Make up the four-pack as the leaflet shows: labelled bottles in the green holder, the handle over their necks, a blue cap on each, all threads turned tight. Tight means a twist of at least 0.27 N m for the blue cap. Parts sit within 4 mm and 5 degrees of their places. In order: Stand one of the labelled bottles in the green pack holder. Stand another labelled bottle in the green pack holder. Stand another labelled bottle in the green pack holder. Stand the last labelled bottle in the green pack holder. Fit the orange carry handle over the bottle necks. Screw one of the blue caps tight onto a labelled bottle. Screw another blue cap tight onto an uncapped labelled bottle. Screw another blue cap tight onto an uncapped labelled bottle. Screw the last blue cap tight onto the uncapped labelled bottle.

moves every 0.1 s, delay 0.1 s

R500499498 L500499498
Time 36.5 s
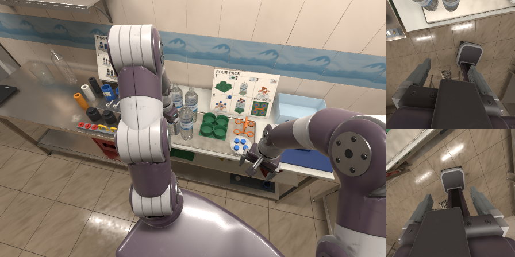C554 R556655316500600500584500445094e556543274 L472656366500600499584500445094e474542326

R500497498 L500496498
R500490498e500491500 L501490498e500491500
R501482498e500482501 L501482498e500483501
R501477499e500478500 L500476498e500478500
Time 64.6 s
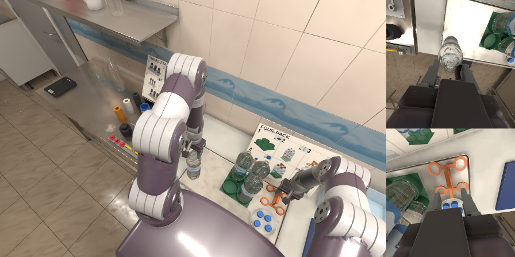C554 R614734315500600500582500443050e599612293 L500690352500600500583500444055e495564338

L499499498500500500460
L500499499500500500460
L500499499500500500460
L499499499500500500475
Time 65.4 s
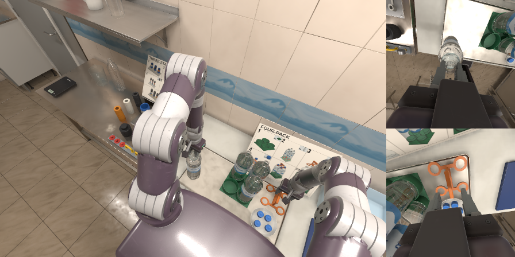C554 R614734315500600500582500443050e599612292 L500689352500600500583500444026e495563337

L503465498
L516465492
L531474486
L542486482
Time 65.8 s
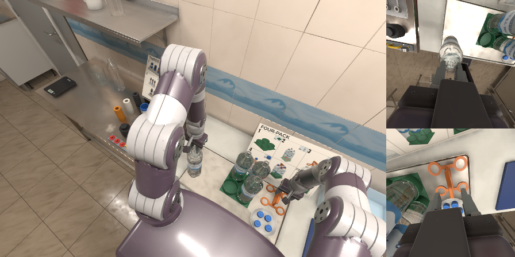C554 R614734315500600500582500443050e600612293 L505676350499600500583500444026e497552327

L546494480
L547497481
L546497480500500499500
L546497480
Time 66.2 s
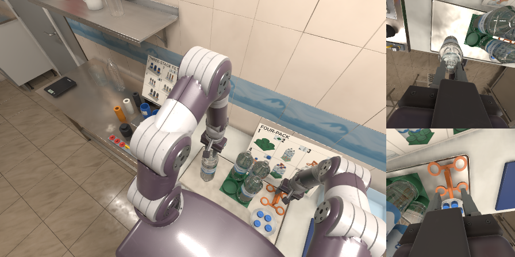C554 R614734315500600500582500443050e599612293 L521675343499600500583501444026e506552322

L545496480
L542496481
L537496484
L529497487
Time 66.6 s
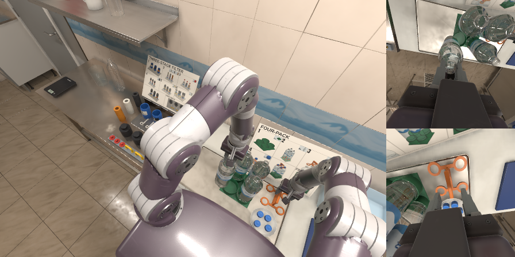C554 R614734315500600500582500443050e599612293 L543675334499600499583501444026e519555314

L521497491
L511496495501500499500
Le507498502
hold
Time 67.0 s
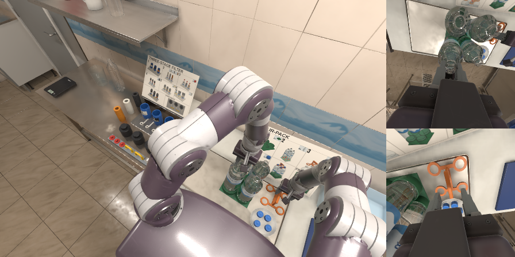C554 R613734315500600500582500443050e599612293 L551675331500600500583500444026e522556312

hold
R499507501 L500504500
R500515504 L500512500
R501519504 L500518499
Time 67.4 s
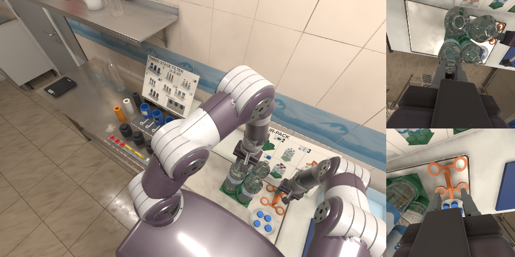C554 R614736316500600500582500443050e599616293 L551678331500600500583500444026e525559314

R500520502 L500519499
R499517500 L499516500
R498512499500500499460 L498515499500500500529
R498506499501500499460 L498508498
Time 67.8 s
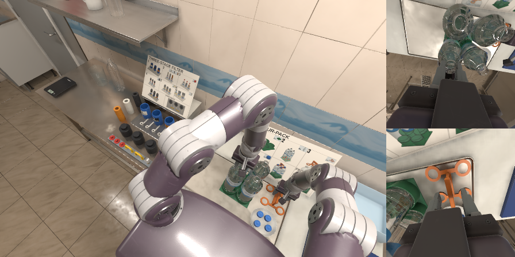C554 R614744317499600500582500443050e598623292 L551687331500600501583500444026e528565316

R499501499501500500468
hold
R499497500 L498498499
R499487500 L499486500
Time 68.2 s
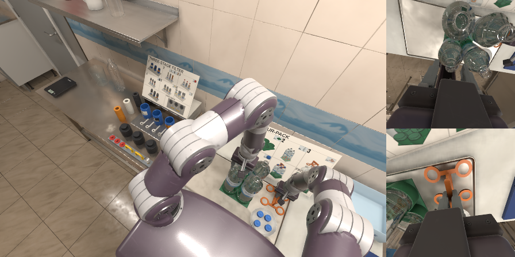C554 R614746317500600500582500443011e598625293 L551689331500600500583500444055e529566317

R499473500500498500500 L497472501
R499456498500488500500 L486464508
R498444497499476500500 L472464516500500500539
R496439497499468500500 L458476526
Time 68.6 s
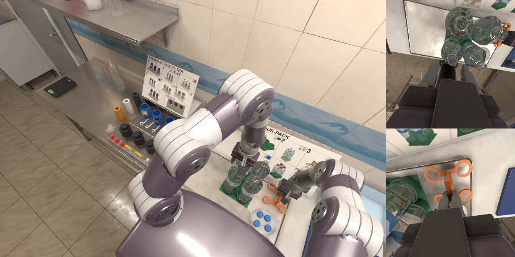C554 R614732317500600501589500454011e598606293 L547677334501600500583500444056e519555316

R496438497499463500500 L448490534500500501500
R497438498499461500500 L444496538
R498439497499460500500 L444496538
R498438496499460500500 L445496536
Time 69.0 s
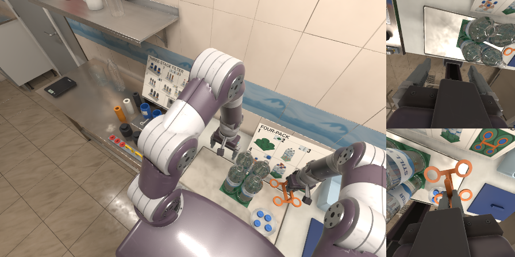C554 R613704316501600501600499509011e596581289 L526672349501600500583499444094e504552325

R497438496498460501500 L447496533
R494438497498460501500 L455496527
R488441501499462500500 L467498520
R471454510499470500500 L482499511
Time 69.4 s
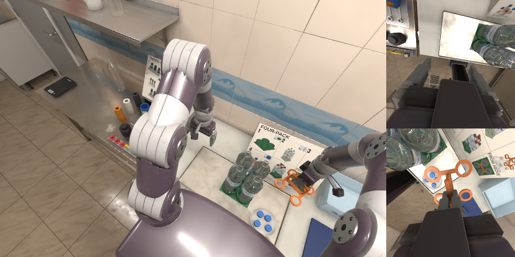C554 R611677315500600501576499565011e588560281 L506670363501600499583498444094e493552332

R455470519499480501500 L494499504
R446484524500490501500
R442495526
R441500527500499501500
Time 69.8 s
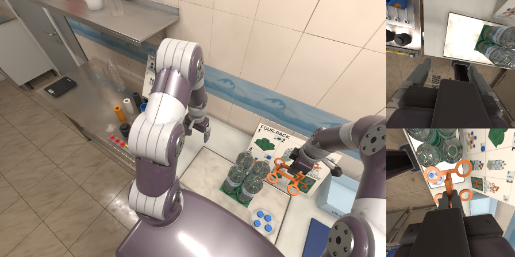C554 R591666324501600500558500582011e574555284 L503670365500600500583500444094e492552332

R443500525
R454500520
R467500514
R482499507
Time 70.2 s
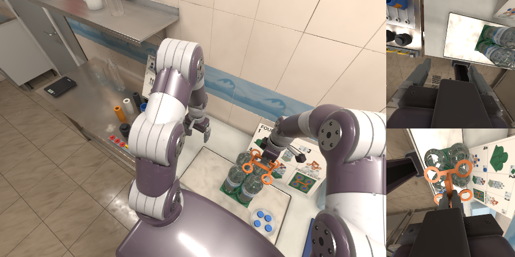C554 R570667334501600499557500582011e563557289 L503670365500600500583500444094e493552332

hold
hold
hold
hold
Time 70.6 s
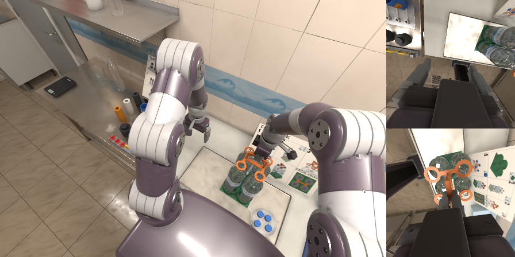C554 R567667335500600500557500582011e562557289 L503670365500600500583500444094e492552332

hold
L500499498
R500499498
hold
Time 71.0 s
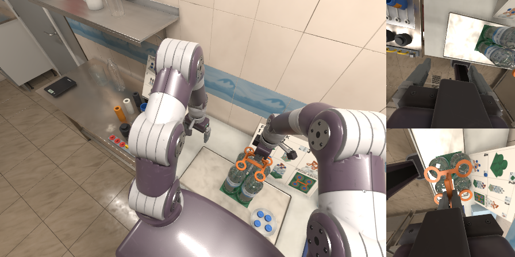C554 R567667335500600500557500582011e562557289 L503670365500600500583500444094e492552332

hold
R502504499501501500500
R503509500
R502511500500501500500
R501511499
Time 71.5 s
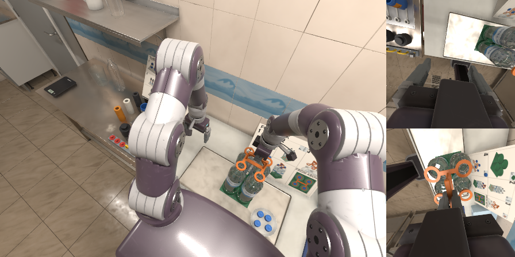C554 R567670336500600500558500581011e563560291 L503670365500600500583500444094e492552332

R501510498
R500508498
R500504498
hold
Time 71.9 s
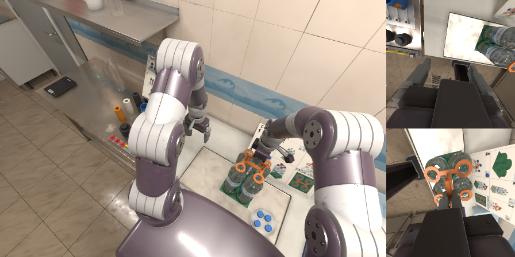C554 R567674335500600500558500581011e563562292 L503670365500600500583500444094e492552332

hold
R500504498
R500509498500500500531
R500507499
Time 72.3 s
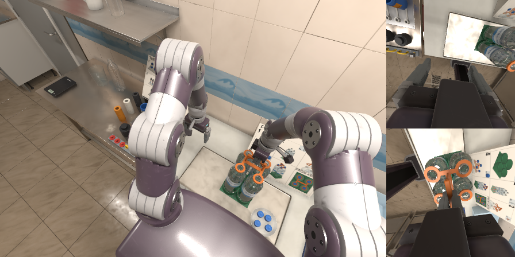C554 R567676335500600500558500581011e563564293 L503670365500600500583500444094e492552332

hold
hold
R501497498
R504489496500501500500
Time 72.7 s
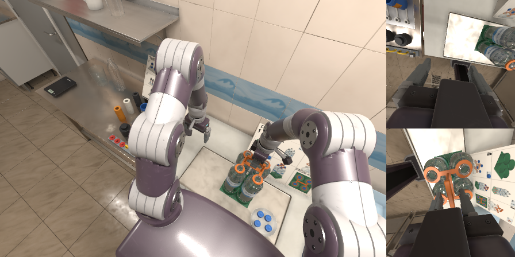C554 R567677335500600500558500581042e563564293 L503670365500600500583500444094e492552332

R510481492500503500500
R525485480500508500500
R540493467500513500500
R546500457500515500500
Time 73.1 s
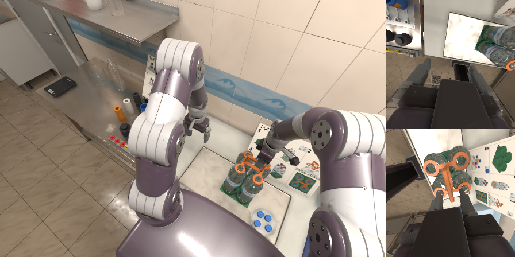C554 R573671331500600500563500577042e566559289 L503670365500600500583500444094e493552332

R543506449500516500500
R530511442500514500500
R516516438499511499500
R508523437499511499500
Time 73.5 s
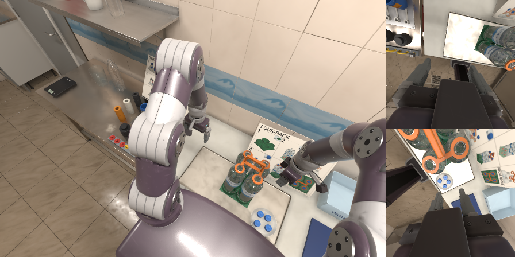C554 R591675307499600501581500559042e579555278 L503670365500600500583500444094e492552332

R505529440499511499500e525513494 L499499499
R504541450499510500500e532528507 Le501499501
R503552463500508500500e534546513
R501560479e528559515 Le501500501
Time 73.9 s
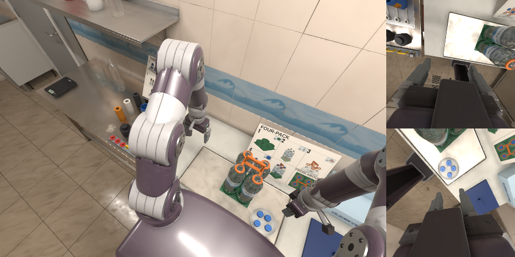C554 R594692284500600500589500546042e594568280 L504671365500600500583500444094e493553333

R500564491e521565519
R498566496500499499500e514569518 Le501499502
R498566498500498499500
R498564498500497499500
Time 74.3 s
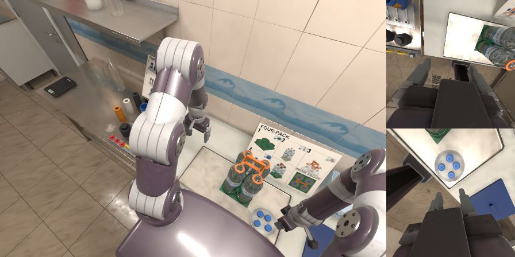C554 R594720280499600500589501545042e600597286 L503670365500600500583500444094e492552333

R499561498
R499549499501498499500
R499535499
R499518499501499500500
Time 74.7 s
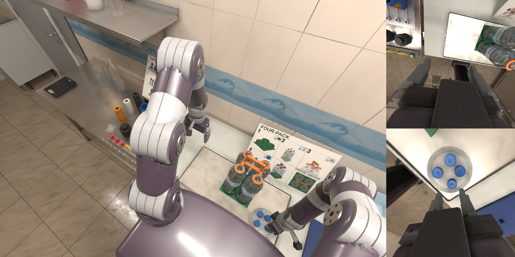C554 R594743280500600500588500548042e600616286 L503670365500600500583500444094e492552333

R499505499
hold
hold
R502511500
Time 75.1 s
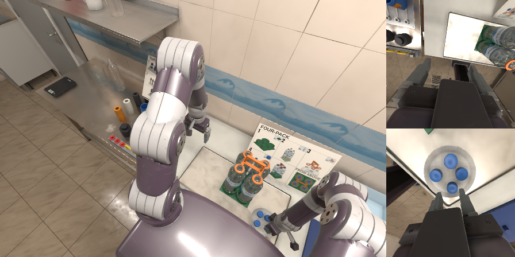C554 R594747280500600500588500548042e600621286 L503670365500600500583500444094e492552333

R503522500
R502522500
R501517500500500499460
R500509499500500499460
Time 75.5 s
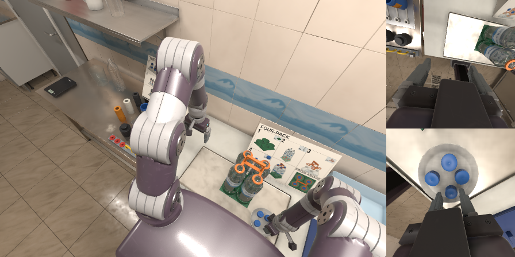C554 R595756280500600500588500548042e599630284 L503670365500600500583500444094e492552333

R500502499500500500463
hold
R500499499
R500489499
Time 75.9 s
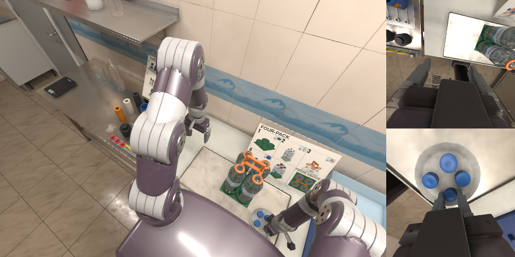C554 R596757280500600500588500548031e600630284 L503670365500600500583500444094e493552333

R500476499501499500500
R499460499500495500500
R499447499500489500500
R499439499499483500500
